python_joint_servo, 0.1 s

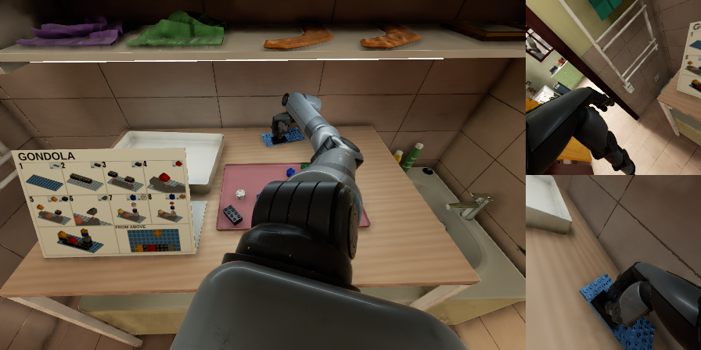R joints -22 63 43 51 81 -50 -30, 219 -880 42, 10 -4 -99, 78 -61 10, 4, tips 19 38 121, 25 60 124, 6 59 123, -14 43 56. L joints 73 58 -46 123 64 -98 72, 551 87 348, 0 0 -100, -100 0 0, 96, tips 17 13 122, 29 -106 123, 6 -107 125, -18 -107 121. Torso joints 676. Base. Head -75 45. Camera 72 -78 594, 19 -69 -70, -96 -27 0
right.servo_j([-0.388, 1.091, 0.745, 0.882, 1.411, -0.877, -0.521])
right.gripper.move(0.004)
right.move_thumb(0.019, 0.038, 0.121)
right.move_index(0.025, 0.060, 0.124)
right.move_middle(0.006, 0.059, 0.123)
right.move_ring(-0.014, 0.043, 0.056)
left.servo_j([1.281, 1.018, -0.802, 2.141, 1.116, -1.714, 1.257])
left.gripper.move(0.096)
left.move_thumb(0.017, 0.013, 0.122)
left.move_index(0.029, -0.106, 0.123)
left.move_middle(0.006, -0.107, 0.125)
left.move_ring(-0.018, -0.107, 0.121)
torso.move(0.676)
base.move(0.000, 0.000, 0.000)
head.move(-1.302, 0.779)

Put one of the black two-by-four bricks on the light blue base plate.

right.servo_j([-0.379, 1.091, 0.741, 0.871, 1.414, -0.876, -0.530])
right.gripper.move(0.000)
right.move_thumb(0.020, 0.055, 0.114)
right.move_index(0.024, 0.050, 0.120)
right.move_middle(0.006, 0.051, 0.119)
left.servo_j([1.283, 1.015, -0.804, 2.139, 1.115, -1.715, 1.257])
